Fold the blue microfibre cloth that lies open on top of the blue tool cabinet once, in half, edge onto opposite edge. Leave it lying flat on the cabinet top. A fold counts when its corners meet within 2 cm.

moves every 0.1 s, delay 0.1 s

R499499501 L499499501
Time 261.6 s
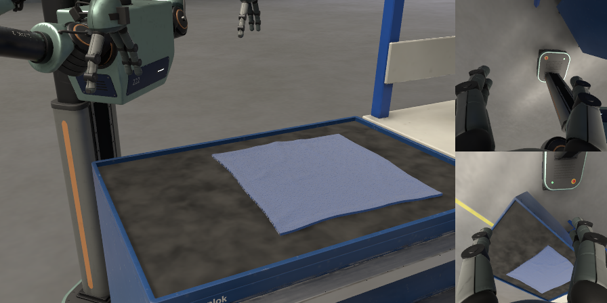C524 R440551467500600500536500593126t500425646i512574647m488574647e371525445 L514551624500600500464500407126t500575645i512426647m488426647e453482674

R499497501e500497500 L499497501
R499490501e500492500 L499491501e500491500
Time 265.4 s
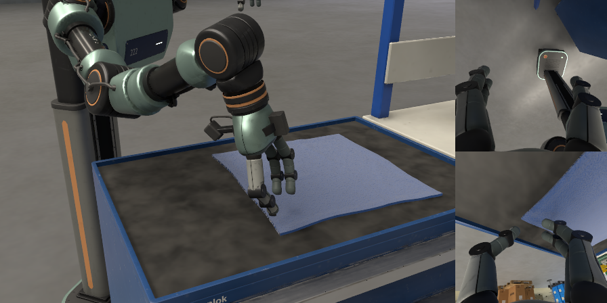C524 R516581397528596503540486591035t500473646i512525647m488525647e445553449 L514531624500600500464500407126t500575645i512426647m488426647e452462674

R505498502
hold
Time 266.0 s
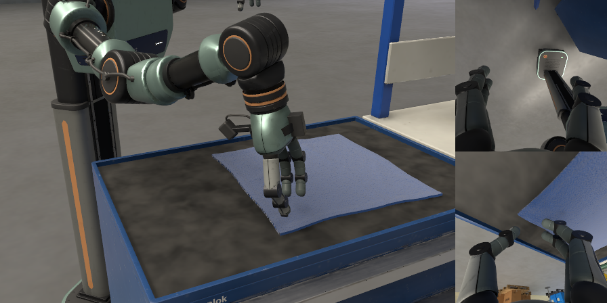C524 R519582397523597501538489592035t500473646i512525647m488525647e452548452 L513531624500600500464500407126t500575645i512426647m488426647e452462674

R499497501
hold
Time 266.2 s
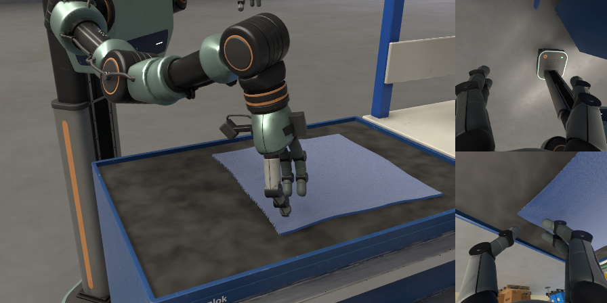C524 R519581398523597501538490592035t500473646i512525647m488525647e452548452 L514531624500600500464500407126t500575645i512426647m488426647e452462674

hold
hold
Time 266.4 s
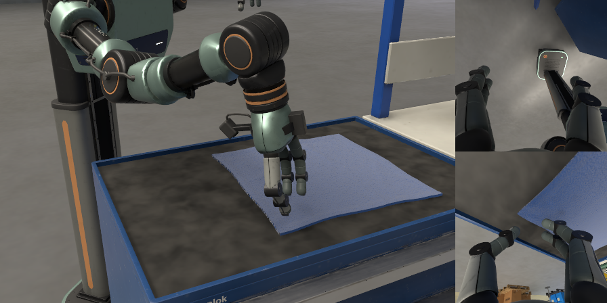C524 R519581398523597501538490592035t500473646i512525647m488525647e452548452 L514531624500600500464500407126t500575645i512426647m488426647e452462674

hold
R497508502500500501500
R495518503500500502500
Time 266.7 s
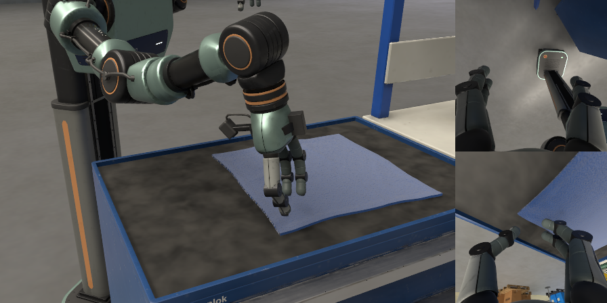C524 R519581397523597501538490592035t500473646i512525647m488525647e452548451 L514531624500600500464500407126t500575645i512426647m488426647e452462674

R496523503500500502500
R498521502
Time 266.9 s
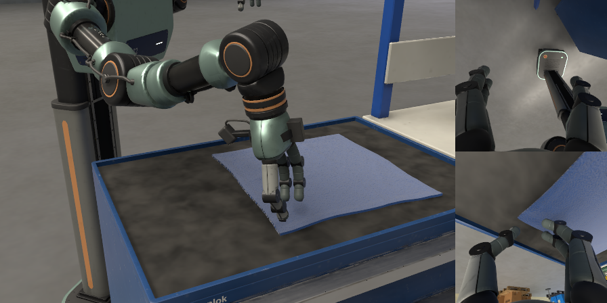C524 R518585398522598501538490592035t500473646i512525647m488525647e452550452 L514531624500600500464500407126t500575645i512426647m488426647e452462674

R500518500500501501500
R502516498500501501500
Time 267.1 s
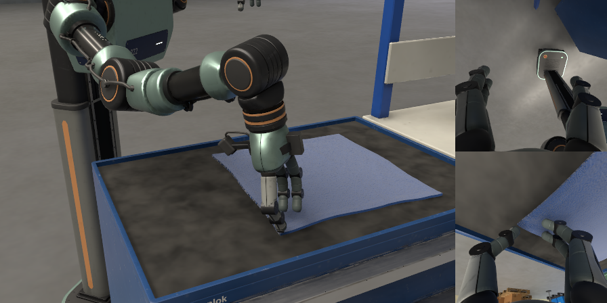C524 R518590398521598501538490592035t500473646i512525647m488525647e451552452 L514531624500600500464500407126t500575645i512426647m488426647e452462674

R504513498500500501500
R505515499
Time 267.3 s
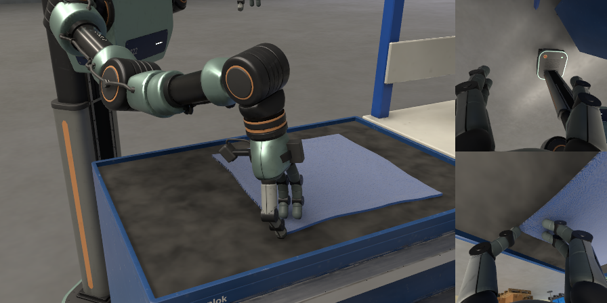C524 R518592397520598501539491592033t500475645i512526647m488525647e452552453 L513531624500600500464500407126t500575645i512426647m488426647e452462674

R505515499t500497502
R504515499t500496502
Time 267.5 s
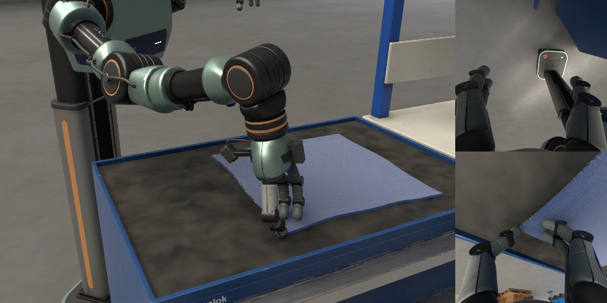C524 R518592397520598500539492592033t500476644i512526646m488525647e453550453 L513531625500600500464500407126t500575645i512426647m488426647e453462674

Rt500495502
R502515500
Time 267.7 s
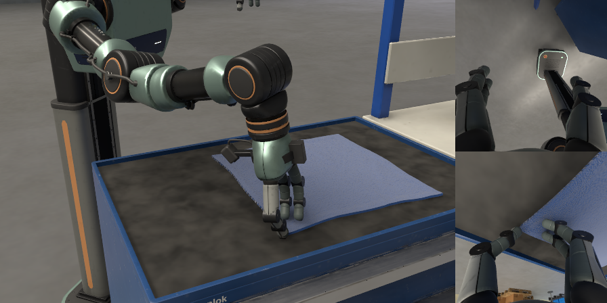C524 R518592397520598500539492592032t500476644i512526646m488525647e454549453 L513531625500600500464500407126t500575645i512426647m488426647e453462674

Rt500494503i500501501
Rt500493503
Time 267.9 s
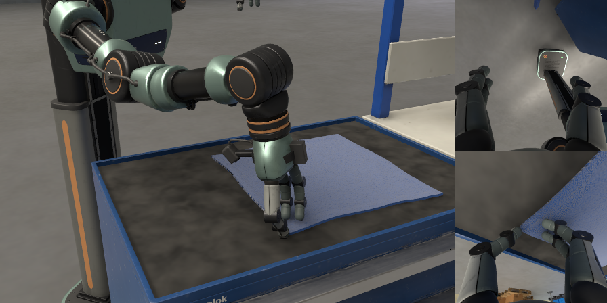C524 R519592397520598500539492592032t500476644i512525646m488525647e454549453 L513531625500600500464500407126t500575645i512426647m488426647e453462674

R502514500t500499502i500497501m500495500
R502509501t500502502i500496501
R503504502t500503501m500494500
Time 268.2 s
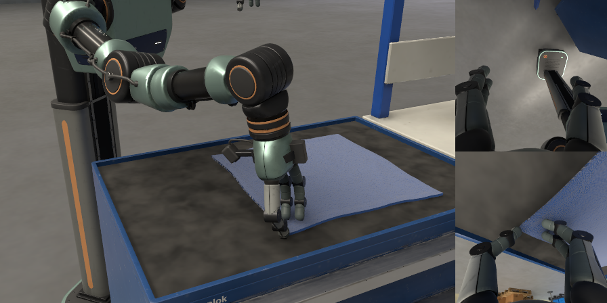C524 R519592397520598499539493592032t500476644i512525646m488525647e454549453 L513531625500600500464500407126t500575645i512426647m488426647e453462674

R503503503t500504501i500495500m500494500
R503504505t500505500i500494500m500494500
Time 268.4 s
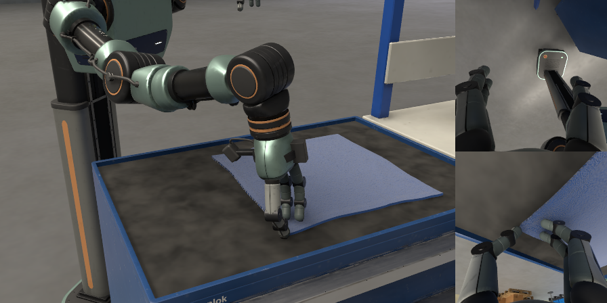C524 R519592397519598500539492592028t500477646i512523647m488521647e454549453 L513531625500600500464500407126t500575645i512426647m488426647e453462674

R501504506t500505500i500495500m500494500
R501504506t500505500i500495500m500494500
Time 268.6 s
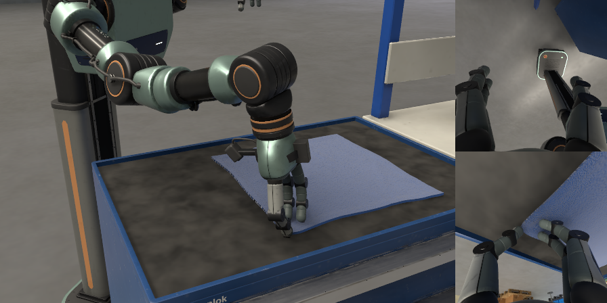C524 R520592398520598500539492592023t500479646i512520647m488517647e454550453 L514531624500600500464500407126t500575645i512426647m488426647e453462673

R500504506t500505500i500495500m500494500
R500503505t500505500i500496500m500494499
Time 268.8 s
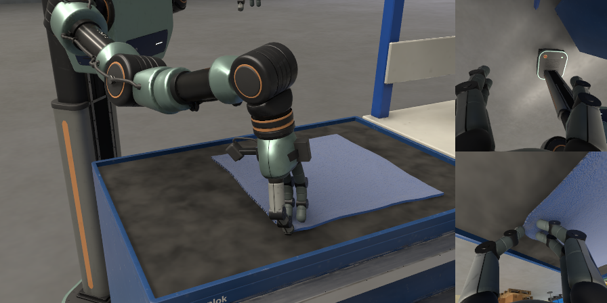C524 R520592399520598500539492592016t500482645i512516646m488514647e454550454 L514531624500600500464500407126t500575645i512426647m488426647e452462674

R500503505t500505500i500496501m500494500
R500503505t500505500i500497501m500495500
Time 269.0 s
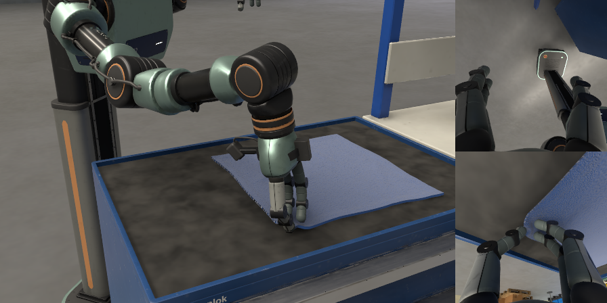C524 R521592399520598501539492592010t500485645i512513646m488510647e454551454 L514531624500600500464500407126t500575645i512426647m488426647e452462674

R500503504t500505500i500497501m500495500
R500503503t500505500i500497501m500494500
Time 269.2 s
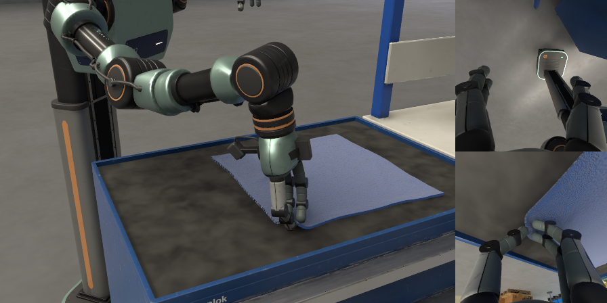C524 R521592400520598501539491592004t500487645i512509646m488507647e454552454 L514531624500600500464500407126t500575645i512426647m488426647e452462674

Rt500505500i500497501m500494500
Rt500506500i500497501
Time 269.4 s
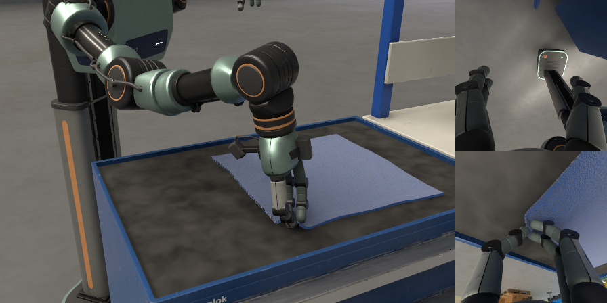C524 R521592401520598501539491592000t500489646i512507646m488505647e454552454 L514531624500600500464500407126t500575645i512426647m488426647e452462674

Rt500502500i500496501
R499503501t500501499i500495500
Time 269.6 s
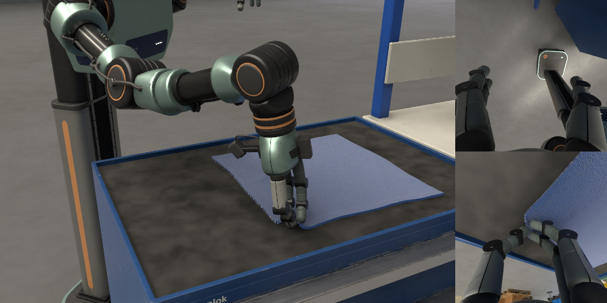C524 R521592401520598501539491592000t500490647i512506647m488504648e454552454 L513531624500600500464500407126t500575645i512426647m488426647e452462674

R498496502500500499500t500507497i500497499m500493497
R497487503499500498500t500511495i500496497m500492496
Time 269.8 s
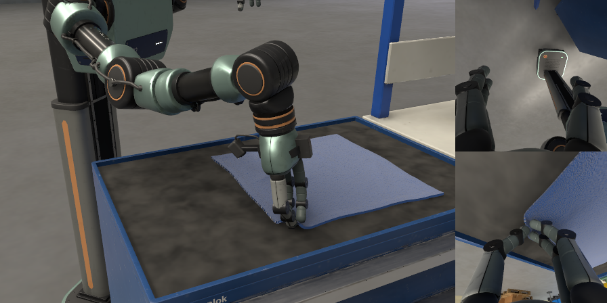C524 R521591401520598501539491592000t500489647i512505647m488503648e454552454 L514531624500600500464500407126t500575645i512426647m488426647e452462674

R495476505498500496500t500514494i500494496m500490495
R494468508498500495500t500511496i500496498m500492497
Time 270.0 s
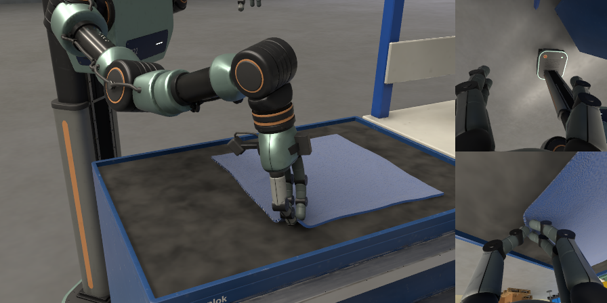C524 R521589401521598500539491592000t500489647i512505647m488503648e453553454 L514532624500600500464500407126t500575645i512426647m488426647e452462674

R492463512497500494500t500508497i500497499m500494497
R491461516497500493500
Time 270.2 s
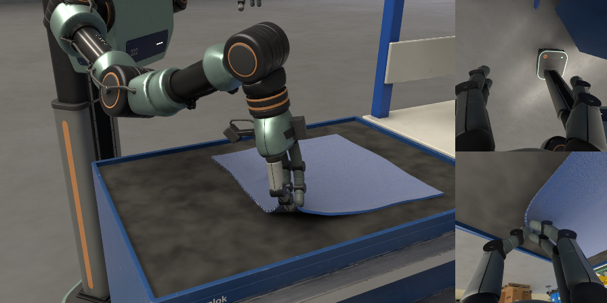C524 R520583403525597499539491592000t500490647i512506646m488503648e450555453 L514531624500600500464500407126t500575645i512426647m488426647e452462674

R489464518496496492500t500508497
R488468519494491492500t500509496i500495498m500493496
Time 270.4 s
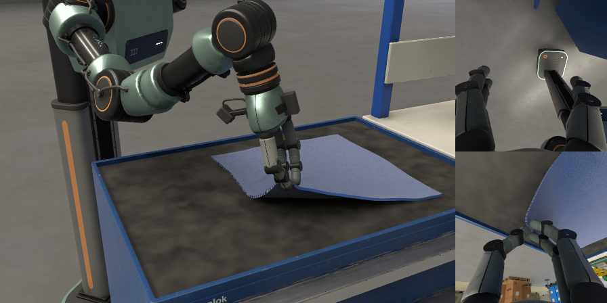C524 R518575406530595496538492592000t500490647i512506647m488503648e447558452 L514531624500600500464500407126t500575645i512426647m488426647e452462674

R488473520493487493500t500510496m500492496
R488478520493486494500i500494497m500491496
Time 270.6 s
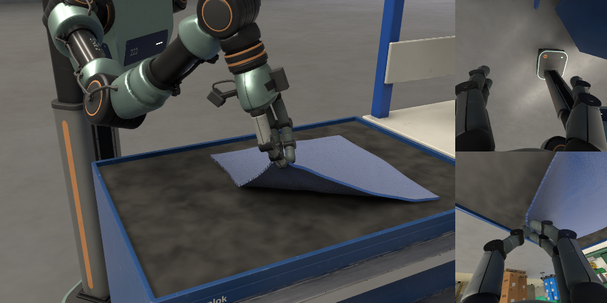C524 R516568410536593493532494595000t500490647i512506647m488503648e442560450 L514531624500600500464500407126t500575645i512426647m488426647e452462674

R488481522492485495500t500511495i500493497m500490496
R487484524491484496500t500512495
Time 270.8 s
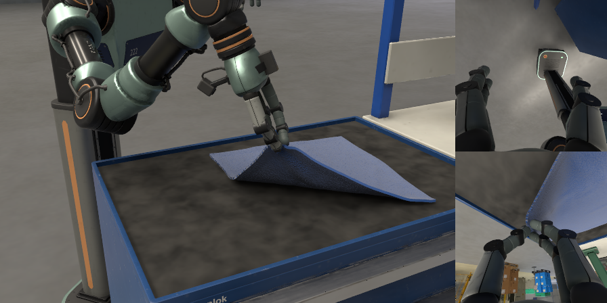C524 R514563414540591492522499597000t500491646i512506647m488503648e438561449 L514531624500600500464500407126t500575645i512426647m488426647e452462674

R486487526491485497500t500510496m500491496
R485490527491485498500i500494498
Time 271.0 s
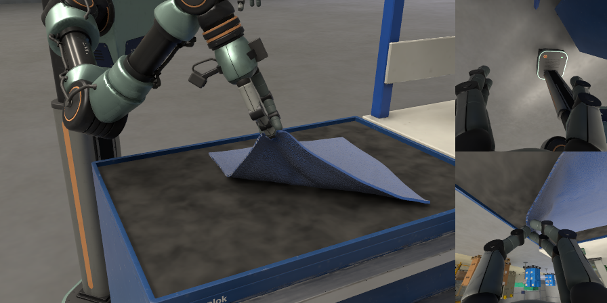C524 R512560419544589491511505599000t500491646i512506647m488503648e433562447 L514531624500600500464500407126t500575645i512426647m488426647e452462674

R484494528491485499500t500508496i500495498m500492496
R484498528491485500500t500509496i500494498
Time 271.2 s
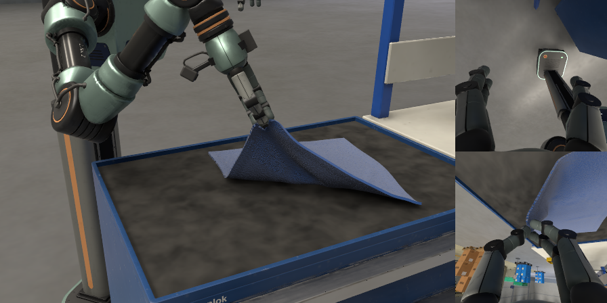C524 R509558425547588489500512599000t500491646i512506647m488503648e429563446 L514531624500600500464500407126t500575645i512426647m488426647e452462674

R485501528490485501500t500510496i500493497m500491496
R485504528490485502500t500511496m500490496
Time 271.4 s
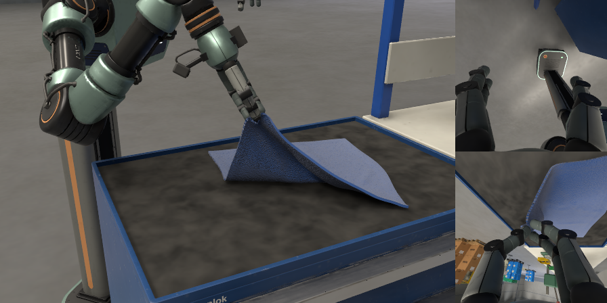C524 R506557430548587488490519598000t500491646i512507647m488503648e424564445 L514531624500600500464500407126t500575645i512426647m488426647e452462674

R486507526490486503500t500508497i500495498m500492497
R486510526490485503500t500506497i500496498m500493497
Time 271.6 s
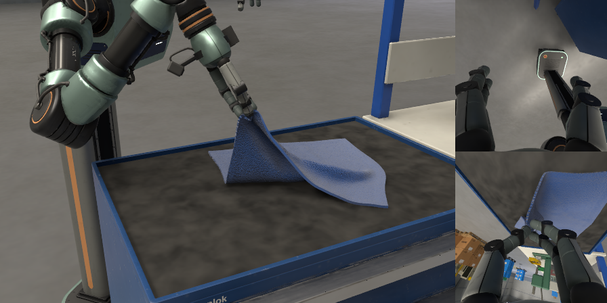C524 R503558436548587486479526594000t500491646i512507647m488503648e420565445 L514531624500600500464500407126t500575645i512426647m488426647e452462674

R487513525490485502500
R487515524489486501500
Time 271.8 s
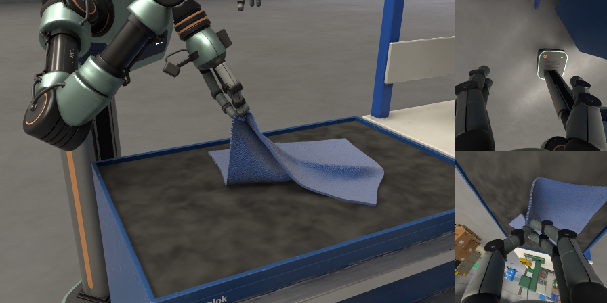C524 R500561442548587485468533589000t500491646i512507647m488504648e417566445 L514531624500600500464500407126t500575645i512426647m488426647e452462674

R487517523489486501500
R488517520490486501500
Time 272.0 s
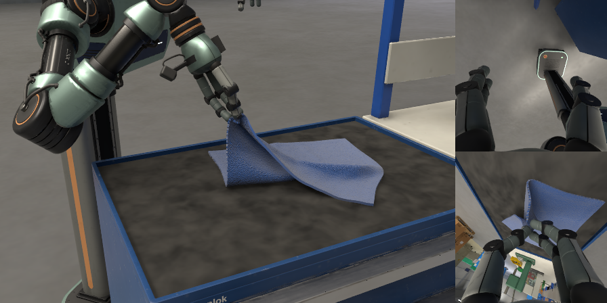C524 R498564447549586483459540582000t500491646i512507647m488503648e412567445 L514531624500600500464500407126t500575645i512426647m488426647e452462674

R492511513t500506498
R496503505499497500500
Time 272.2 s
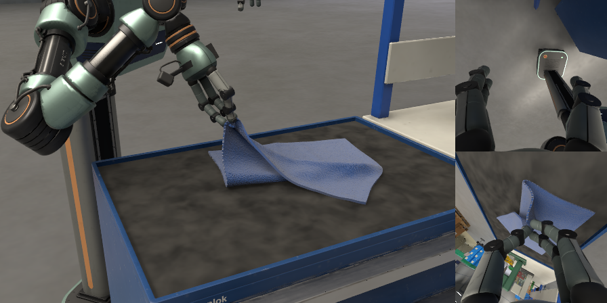C524 R495568451550585481451545574000t500492646i512507647m488503648e407567445 L514531624500600500464500407126t500575645i512426647m488426647e452462674

R499499501500499500500
hold
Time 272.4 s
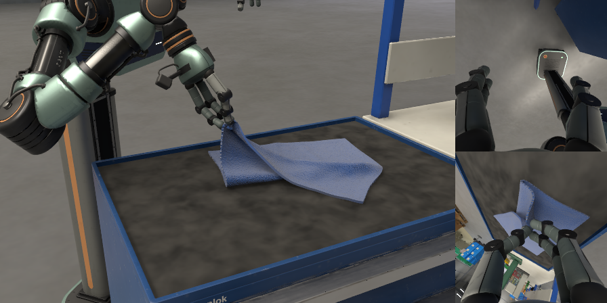C524 R495569452550584481449546572000t500492646i512507647m488503648e404566444 L513531624500600500464500407126t500575645i512426647m488426647e453462674

hold
hold
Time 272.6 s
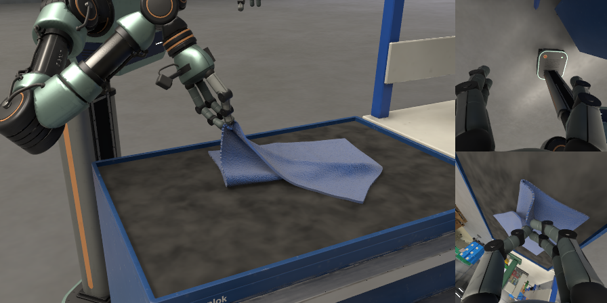C524 R495569452550585481448546572000t500492646i512507647m488503648e405566445 L514531624500600500464500407126t500575645i512426647m488426647e453462674

hold
R495505507500496502500
R491511515499492503500
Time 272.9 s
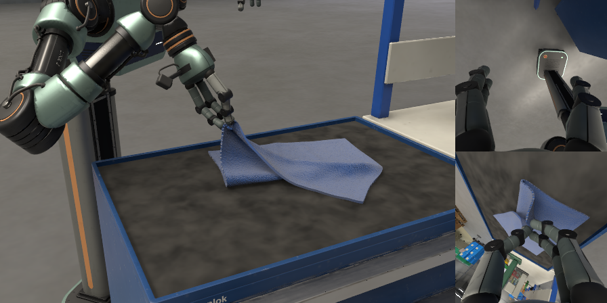C524 R495569452550585481448546572000t500492646i512507647m488503648e405566444 L514531624500600500464500407126t500575645i512426647m488426647e453462674

R489514519498490504500
R489515519499489504500
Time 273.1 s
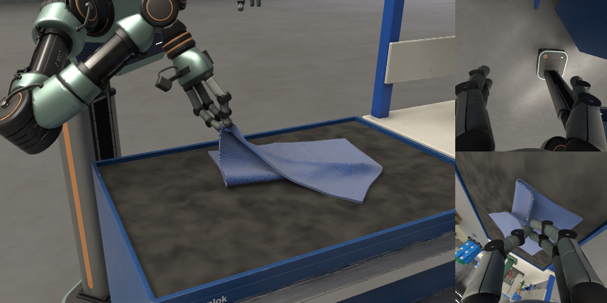C524 R493571455549586484443545569000t500492646i512507647m488503648e403566444 L514531624500600500464500407126t500575645i512426647m488426647e453462674

R490517518499488504500
R490519516499488504500
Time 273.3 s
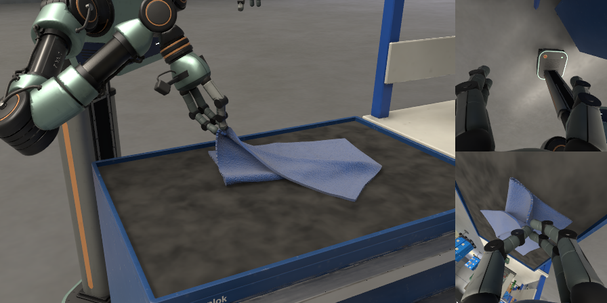C524 R491575459547587487437544563000t500492646i512507647m488503648e401567445 L514531624500600500464500407126t500575645i512426647m488426647e453462674

R492518514499490503500
R493517511499492503500
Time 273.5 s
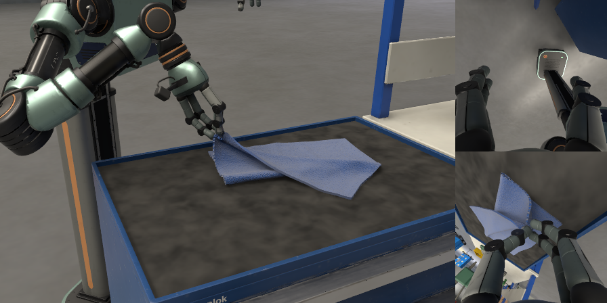C524 R489579463546588490430543557000t500492646i512507647m488501647e398567446 L514531624500600500464500407126t500575645i512426647m488426647e453462674

R495515508500494502500
R496512506500497501500
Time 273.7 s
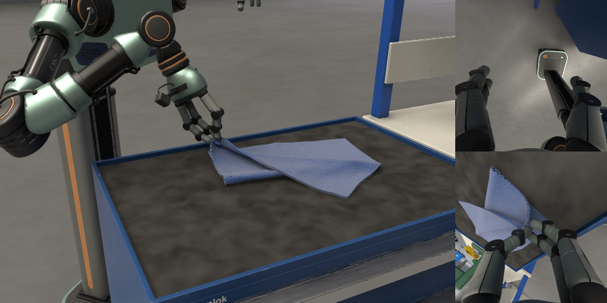C524 R488583465545589492426542552000t500492646i512507647m488500647e397569447 L514531624500600500464500407126t500575645i512426647m488426647e453462674

R497507503
hold
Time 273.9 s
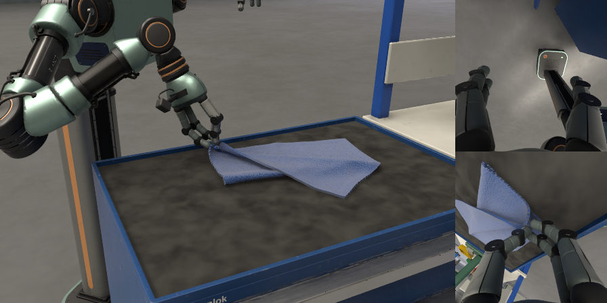C524 R487585466544590493424541550000t500493646i512507647m488500647e395570448 L514531624500600500464500407126t500575645i512426647m488426647e453462674

hold
hold
